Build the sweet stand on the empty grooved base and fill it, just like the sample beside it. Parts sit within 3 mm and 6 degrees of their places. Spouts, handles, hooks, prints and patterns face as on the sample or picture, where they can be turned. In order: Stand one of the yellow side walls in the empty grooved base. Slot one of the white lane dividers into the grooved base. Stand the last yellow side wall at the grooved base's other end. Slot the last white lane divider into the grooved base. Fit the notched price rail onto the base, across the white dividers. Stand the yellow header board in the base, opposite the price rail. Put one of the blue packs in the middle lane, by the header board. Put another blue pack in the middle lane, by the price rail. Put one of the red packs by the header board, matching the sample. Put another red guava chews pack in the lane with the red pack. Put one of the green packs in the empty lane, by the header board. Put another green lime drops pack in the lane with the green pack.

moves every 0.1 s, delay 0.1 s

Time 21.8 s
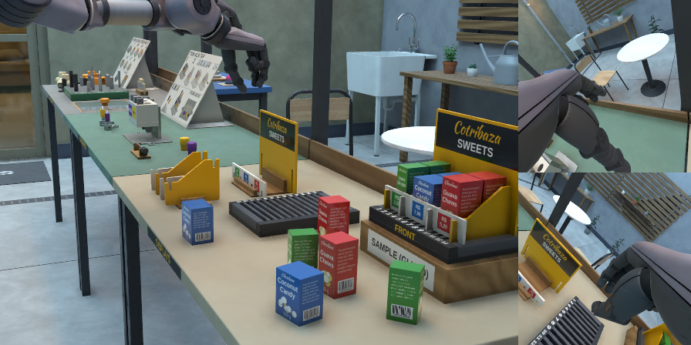C515 R496542604523596516572472564022t515528625i522566626m505565625r489540567l473538560e403497530 L478528741521597510464517408096t515512623i526395624m505394625r484394622l460398603e381495685

B498511545
B499507530
B500503513
R501499499
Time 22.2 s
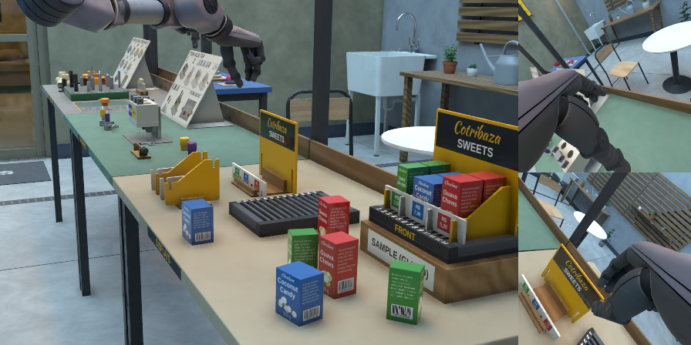C515 R493542627520596519562472573022t515528625i522566626m505565625r489540567l473538560e411497542 L457528760520597513477517404096t515512623i526395624m505394625r484394622l460398603e368495692

hold
hold
hold
hold
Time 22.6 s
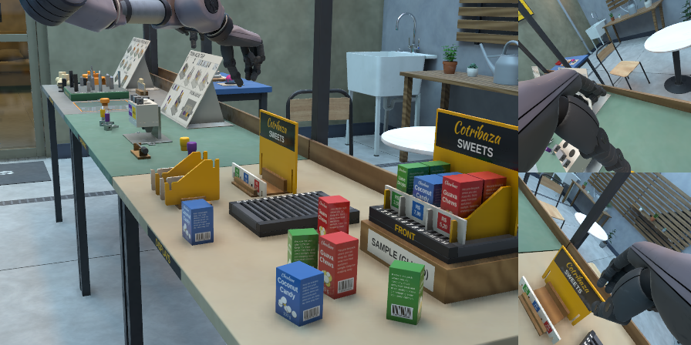C515 R493542627520596519562472573022t515528625i522566626m505565625r489540567l473538560e412497542 L456528761520597513478517404096t515512623i526395624m505394625r484394622l460398603e368495692

R500502500 L500502500
R500507500e500508500 L500508500e500508500
R500515500e500516500 L500516500e500516500
R500523500e499522501 L499523500e500522500
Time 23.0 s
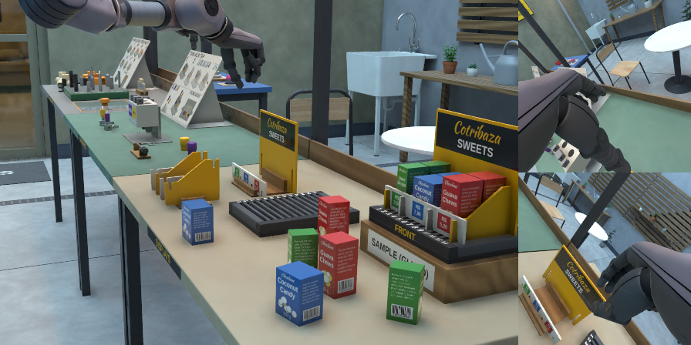C515 R493544628521596519562472573022t515528625i522566626m505565625r489540567l473538560e412498542 L457531761520597513478517404096t515512623i526395624m505394625r484394622l460398603e368496692

R500527500e497524503 L500526500e499522500
R500525500e498523502 L500525500e499522500
R500523500e499522500 L500523500e500522500
R500521500e500522500 L500522500e500522500
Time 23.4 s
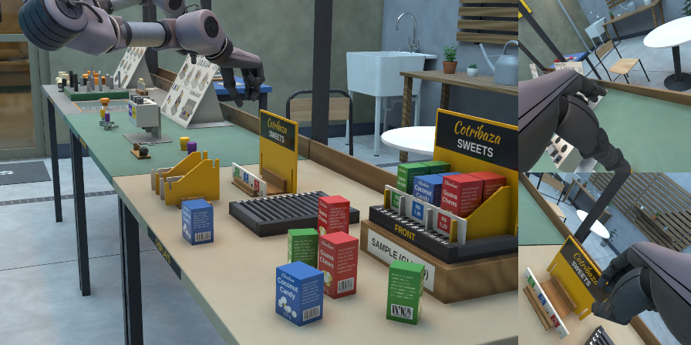C515 R493555628520596519562472573022t515528625i522566626m505565625r489540567l473538560e411508543 L456541761520597513478517404096t515512623i526395624m505394625r484394622l460398603e368505692

R500521500e500522500 L500521500e500522500
R500520500e501521499 L500520500e500521500
R500520500e501520499 L500519500e500521500
R500517500e502519497 L500516500e501521500
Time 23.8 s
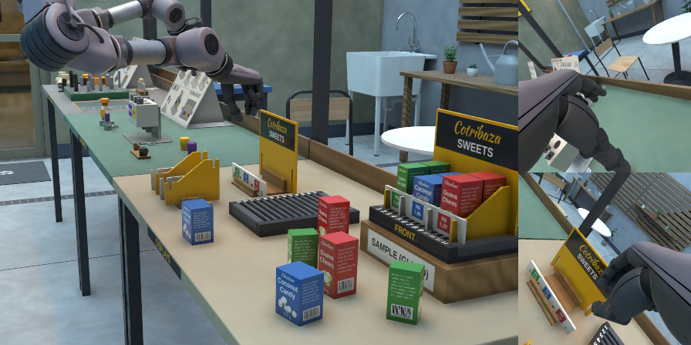C515 R493564628520596519562472573022t515528625i522566626m505565625r489540567l473538560e411517543 L456550761520597513478517404096t515512623i526395624m505394625r484394622l460398603e368514692

R500509500e503512496 L500509500e501515500
hold
hold
hold
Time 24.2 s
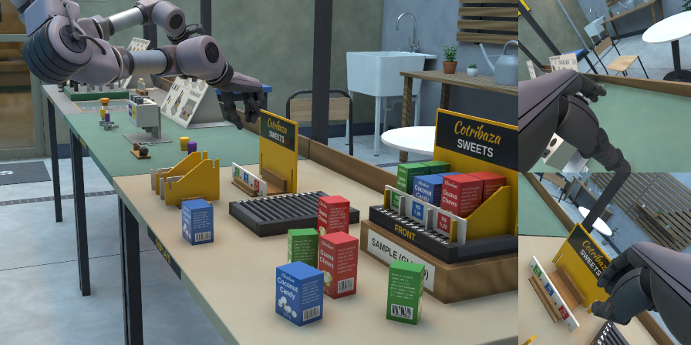C515 R493567627520596519562472573022t515528625i522566626m505565625r489540567l473538560e412522542 L456553761520597513478517404096t515512623i526395624m505394625r484394622l460398603e368520692

hold
R496502501499498499500
R491504502498495497500
R484506503497491495500
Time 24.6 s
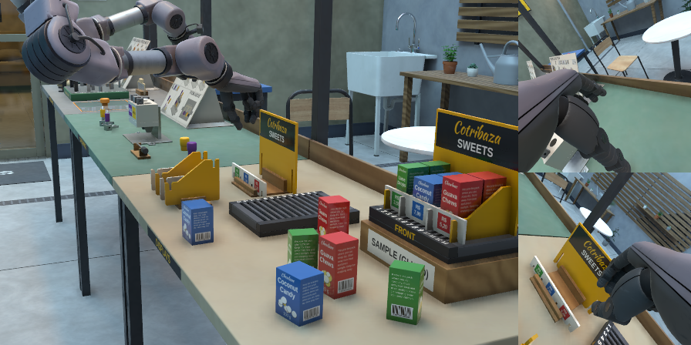C515 R492567628521596519560472575022t515528625i522566626m505565625r489540567l473538560e411522542 L457553761520597513478517404096t515512623i526395624m505394625r484394622l460398603e368520692

R479508504495487493500
R475510505494485492500
R473510505494484491500
R473510505494484491500
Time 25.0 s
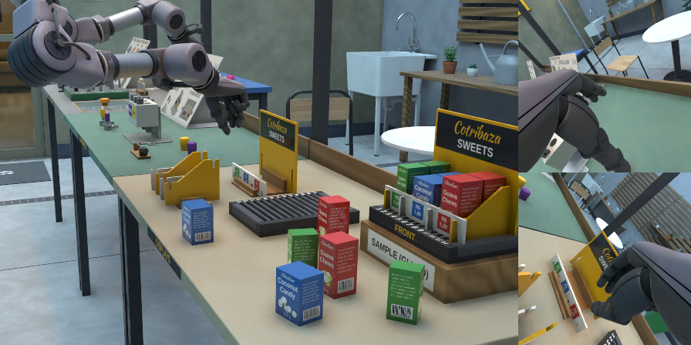C515 R483571630528595517542472587022t515528625i522566626m505565625r489540567l473538560e405524543 L456553761520597513478517404096t515512623i526395624m505394625r484394622l460398603e368520692

R474511505494484491500
R473511506494484491500
R473510505494484491500
R473510505494484491500
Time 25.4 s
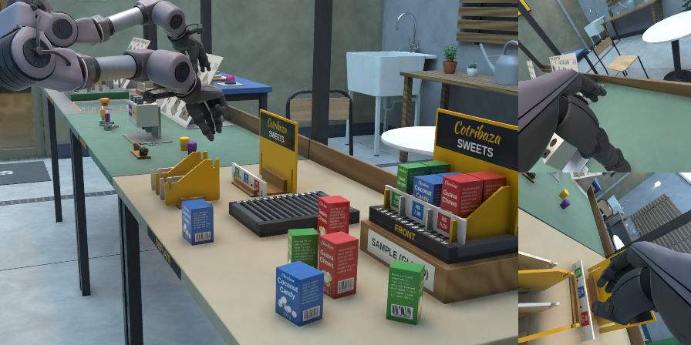C515 R472575632537591516517477596022t515528625i522566626m505565625r489540567l473538560e395526545 L456553761520597513478517404096t515512623i526395624m505394625r484394622l460398603e368520692

R474510505494484492500
R473511505493483492500
R473511505493483491500
R474510505494484491500
